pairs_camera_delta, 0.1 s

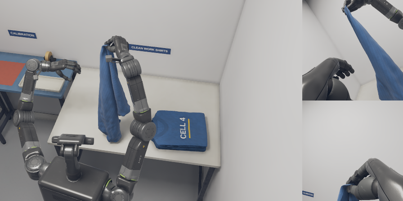R -203 -259 1382, -66 -11 75, 18 -98 2, 0, tips 14 41 125, 22 51 126, 5 51 126, -13 47 122, -28 49 110. L -435 -141 1674, 68 49 55, -73 50 46, 69, tips 15 -5 124, 21 -89 125, 4 -89 125, -12 -90 122, -27 -88 110. Base. Camera 2444, 4 -65 -76

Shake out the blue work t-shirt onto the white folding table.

R: position x=-4 y=-2 z=-9 rotation rx=+1.0 ry=-0.9 rz=-0.5 thumb thumb_x=+5 thumb_y=+34 thumb_z=-17 index index_x=-3 index_y=-20 index_z=-9 middle middle_x=+0 middle_y=-9 middle_z=-5 ring ring_x=+0 ring_y=+0 ring_z=+0 little little_x=+0 little_y=+1 little_z=+0 | L: position x=+9 y=+2 z=+8 rotation rx=-7.9 ry=-0.1 rz=-0.3 grip=-1 thumb thumb_x=+0 thumb_y=-1 thumb_z=+0 index index_x=+0 index_y=+1 index_z=+0 middle middle_x=+0 middle_y=+1 middle_z=+0 ring ring_x=+0 ring_y=+1 ring_z=+0 little little_x=-1 little_y=-4 little_z=-1
